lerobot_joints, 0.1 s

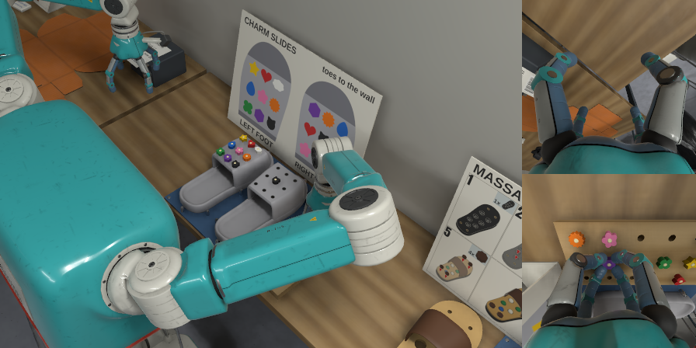R joints 103 55 -105 103 -76 64 104, 466 -202 29, -1 0 -100, -75 67 1, 14, tips 0 -13 123, 13 0 123, 0 14 122, -14 0 123. L joints 103 97 -87 128 -69 86 -36, 346 350 157, -1 0 -100, 6 -100 0, 109, tips 0 61 123, 61 0 123, 0 -61 123, -61 0 123. Torso joints 358. Base. Camera -151 -773 1075, 42 54 -73, 78 -62 -1
{"right_j1.pos": 103.3, "right_j2.pos": 55.0, "right_j3.pos": -105.1, "right_j4.pos": 102.9, "right_j5.pos": -75.8, "right_j6.pos": 64.3, "right_j7.pos": 103.7, "right_grip.pos": 11, "right_thumb_x.pos": 0.0, "right_thumb_y.pos": -13.1, "right_thumb_z.pos": 122.8, "right_index_x.pos": 13.4, "right_index_y.pos": 0.0, "right_index_z.pos": 123.0, "right_middle_x.pos": 0.0, "right_middle_y.pos": 14.0, "right_middle_z.pos": 122.3, "right_ring_x.pos": -13.7, "right_ring_y.pos": 0.0, "right_ring_z.pos": 122.7, "left_j1.pos": 103.4, "left_j2.pos": 96.5, "left_j3.pos": -86.8, "left_j4.pos": 128.1, "left_j5.pos": -69.4, "left_j6.pos": 86.0, "left_j7.pos": -35.7, "left_grip.pos": 86, "left_thumb_x.pos": 0.0, "left_thumb_y.pos": 61.0, "left_thumb_z.pos": 123.1, "left_index_x.pos": 61.0, "left_index_y.pos": 0.0, "left_index_z.pos": 123.0, "left_middle_x.pos": 0.0, "left_middle_y.pos": -60.9, "left_middle_z.pos": 123.1, "left_ring_x.pos": -61.1, "left_ring_y.pos": 0.0, "left_ring_z.pos": 123.0, "t1.pos": 358.2, "forward.pos": 0.0, "left.pos": 0.0, "turn_left.pos": 0.0}

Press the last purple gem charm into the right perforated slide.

{"right_j1.pos": 104.5, "right_j2.pos": 55.7, "right_j3.pos": -104.3, "right_j4.pos": 103.1, "right_j5.pos": -74.6, "right_j6.pos": 65.8, "right_j7.pos": 103.3, "right_grip.pos": 0, "right_thumb_x.pos": 0.0, "right_thumb_y.pos": -6.6, "right_thumb_z.pos": 119.9, "right_index_x.pos": 3.3, "right_index_y.pos": 0.0, "right_index_z.pos": 118.1, "right_middle_x.pos": 0.0, "right_middle_y.pos": 4.4, "right_middle_z.pos": 118.3, "right_ring_x.pos": -3.8, "right_ring_y.pos": 0.0, "right_ring_z.pos": 118.2, "left_j1.pos": 103.4, "left_j2.pos": 96.5, "left_j3.pos": -86.8, "left_j4.pos": 128.2, "left_j5.pos": -69.4, "left_j6.pos": 86.0, "left_j7.pos": -35.7, "left_grip.pos": 86, "left_thumb_x.pos": 0.0, "left_thumb_y.pos": 60.8, "left_thumb_z.pos": 123.1, "left_index_x.pos": 61.1, "left_index_y.pos": 0.0, "left_index_z.pos": 122.9, "left_middle_x.pos": 0.0, "left_middle_y.pos": -60.8, "left_middle_z.pos": 123.1, "left_ring_x.pos": -61.1, "left_ring_y.pos": 0.0, "left_ring_z.pos": 122.9, "t1.pos": 358.2, "forward.pos": 0.0, "left.pos": 0.0, "turn_left.pos": 0.0}
